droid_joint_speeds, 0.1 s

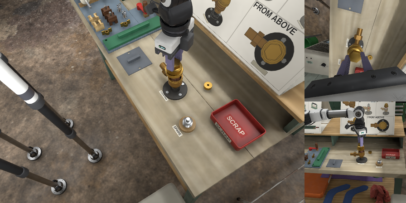R joints 26 96 87 80 85 93 -26, 478 -544 144, 0 0 -100, 99 17 0, 32. Torso joints 625. Camera 165 -810 623, 32 40 -86, 70 -71 -7

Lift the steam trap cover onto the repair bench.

[-0.30, 0.01, -0.12, 0.64, -0.05, 0.04, 1.57, 0.84, -0.001]
